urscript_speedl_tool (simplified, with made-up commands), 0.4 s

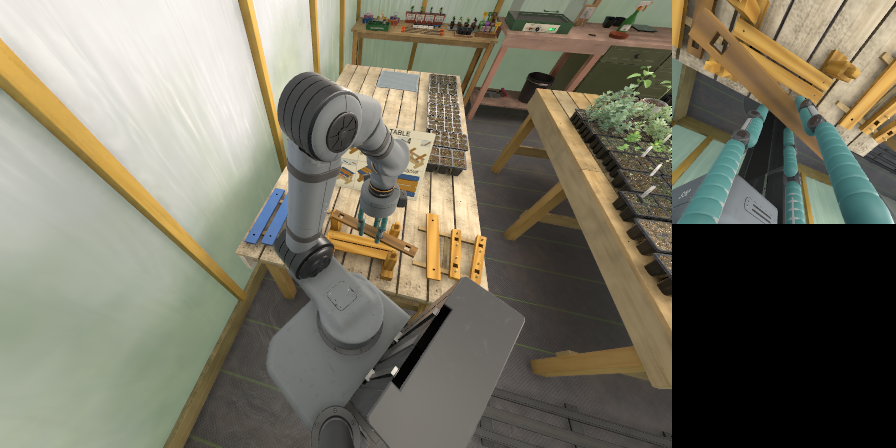R 116 614 410, 1 100 0, 53 0 85, 50. Base. Camera 832, 0 81 59, 100 0 0

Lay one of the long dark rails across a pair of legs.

speedl(in_tool([0.052, -0.063, 0.084, -0.02, 0.00, -0.61]), a=5)
rq_move(174)
set_base([0.000, 0.000, 0.000])
